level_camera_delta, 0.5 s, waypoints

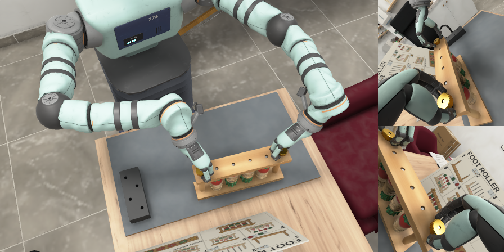R -13 910 397, -1 100 1, 57 1 -82, 28, tips 11 19 104, 18 60 105, 4 61 105. L 210 911 450, 0 100 0, 83 0 55, 29, tips 13 -19 104, 18 -61 105, 3 -60 105. Camera 1077, -5 86 51, 100 5 0

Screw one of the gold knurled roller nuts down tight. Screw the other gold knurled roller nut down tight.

R500500499500493499479t503522494i499485496m500492498 L499500500500500500480t500493499i500507500m500504500
